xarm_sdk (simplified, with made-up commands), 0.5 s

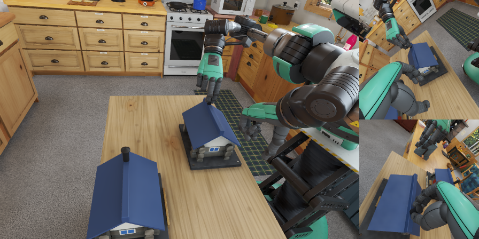R 417 -224 916, 5 4 -100, 49 87 6, 9, tips 15 32 124, 23 57 126, 6 55 126, -10 43 56, -22 42 51. L 457 38 956, 0 0 -100, 17 99 0, 46, tips 15 -16 125, 24 -77 126, 7 -78 126, -10 -41 66, -21 -39 60. Base. Camera 798 275 1280, -39 -70 -60, -90 42 10
right.set_servo_cartesian([416.7, -223.8, 916.3, 176.5, 1.3, 150.2])
right.set_gripper_position(81)
right.move_thumb(15.3, 32.0, 124.3)
right.move_index(23.3, 57.1, 125.5)
right.move_middle(6.0, 55.1, 125.5)
right.move_ring(-9.9, 42.9, 55.7)
right.move_little(-21.8, 41.8, 51.1)
left.set_servo_cartesian([456.7, 37.9, 956.1, 179.9, 0.1, 170.3])
left.set_gripper_position(409)
left.move_thumb(14.9, -16.1, 124.6)
left.move_index(24.1, -77.2, 125.6)
left.move_middle(6.6, -77.5, 125.6)
left.move_ring(-9.9, -40.8, 66.4)
left.move_little(-21.2, -38.8, 59.9)
base.move(0.0, 0.0, 0.0)

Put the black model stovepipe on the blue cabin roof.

right.set_gripper_position(340)
right.move_thumb(15.1, 20.2, 124.3)
right.move_index(23.4, 72.8, 125.6)
right.move_middle(6.1, 72.6, 125.6)
right.move_ring(-9.9, 40.6, 63.4)
right.move_little(-21.5, 39.2, 57.7)
left.set_servo_cartesian([456.8, 37.9, 956.2, 179.9, 0.1, 170.3])
left.move_thumb(15.0, -15.5, 124.5)
left.move_index(24.1, -77.3, 125.6)
left.move_middle(6.6, -77.6, 125.6)
left.move_little(-21.0, -38.9, 60.0)
